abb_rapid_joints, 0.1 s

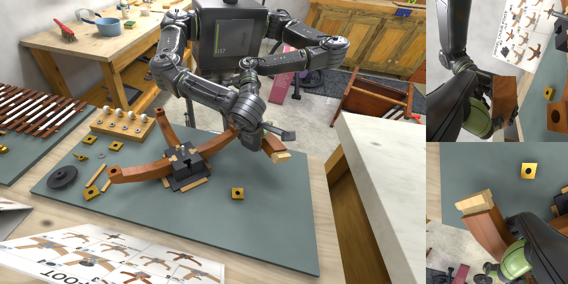R joints 84 18 -77 53 112 -95 92, 529 -23 953, -55 77 -34, 20 -28 -94, 52, tips 15 15 125, 21 84 126, 4 80 125, -13 79 121, -27 81 110. L joints 92 13 -105 119 10 -85 66, 485 -59 958, 70 15 -69, -58 69 -43, 29, tips 6 -25 123, 29 -66 124, 7 -73 126, -12 -60 120, -27 -87 110. Torso joints 368. Base. Camera 922 -345 1385, -65 24 -72, 28 96 7
T_ROB_R: MoveAbsJ [83.7,18.0,-76.8,53.4,111.6,-95.1,91.6], vmax, fine, tool0;
T_ROB_R: g_MoveTo 51.9;
T_ROB_R: Set_thumb [15.4,15.3,124.6];
T_ROB_R: Set_index [20.7,83.9,125.7];
T_ROB_R: Set_middle [3.9,80.5,125.2];
T_ROB_R: Set_ring [-12.5,79.3,121.3];
T_ROB_R: Set_little [-27.3,81.2,109.8];
T_ROB_L: MoveAbsJ [91.8,13.2,-105.4,119.4,10.2,-84.8,65.8], vmax, fine, tool0;
T_ROB_L: g_MoveTo 28.9;
T_ROB_L: Set_thumb [6.0,-25.3,123.0];
T_ROB_L: Set_index [28.6,-65.7,124.4];
T_ROB_L: Set_middle [6.7,-72.6,126.5];
T_ROB_L: Set_ring [-12.0,-59.8,120.2];
T_ROB_L: Set_little [-27.3,-87.2,109.8];
Set_torso [368.5];
Set_base [0.0,0.0,0.0];

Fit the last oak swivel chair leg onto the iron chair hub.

T_ROB_R: MoveAbsJ [83.9,17.8,-76.8,52.3,111.6,-95.6,90.8], vmax, fine, tool0;
T_ROB_R: g_MoveTo 52.4;
T_ROB_R: Set_thumb [15.3,14.2,124.5];
T_ROB_R: Set_index [20.7,82.3,125.2];
T_ROB_R: Set_middle [3.9,79.1,125.2];
T_ROB_R: Set_ring [-12.5,79.8,121.3];
T_ROB_R: Set_little [-27.3,81.9,109.7];
T_ROB_L: MoveAbsJ [91.8,13.2,-105.4,119.5,10.1,-84.8,65.8], vmax, fine, tool0;
T_ROB_L: g_MoveTo 14.9;
T_ROB_L: Set_thumb [27.0,-77.3,91.7];
T_ROB_L: Set_index [20.3,-39.1,112.3];
T_ROB_L: Set_middle [4.9,-48.1,116.0];
T_ROB_L: Set_ring [-12.0,-63.4,120.7];
T_ROB_L: Set_little [-27.5,-87.8,109.9];
Set_base [0.1,-0.1,0.0];
